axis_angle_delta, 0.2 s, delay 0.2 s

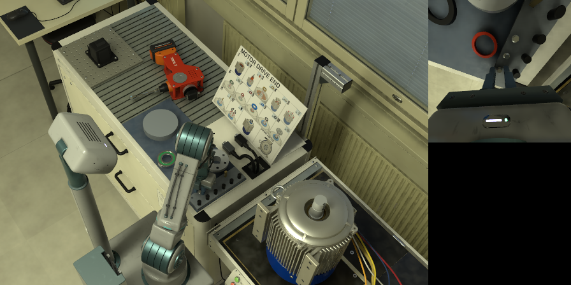R 371 211 38, 0 0 -100, 47 -88 -1, 18. Base. Camera -273 -620 1798, 38 45 -81, 78 -63 2

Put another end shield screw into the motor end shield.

position: 0.0 0.0 0.4; rotation: 0.56 -0.83 0.01 0.4; gripper: 0.0
